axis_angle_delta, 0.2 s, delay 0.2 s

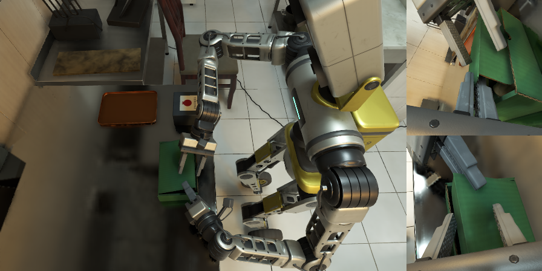R 411 78 95, 30 61 -73, 93 -1 37, 52. L 421 130 95, 46 -87 -19, -32 4 -95, 4. Base. Camera 390 385 846, -3 -51 -86, -100 4 2

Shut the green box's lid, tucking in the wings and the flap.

right position: 0.0 0.0 -0.1; rotation: -0.09 1.00 0.00 1.4; gripper: 4.9
left position: -0.1 0.0 -0.1; rotation: 0.77 -0.64 0.00 0.5; gripper: 0.5
base: 0.0 0.0 0.0
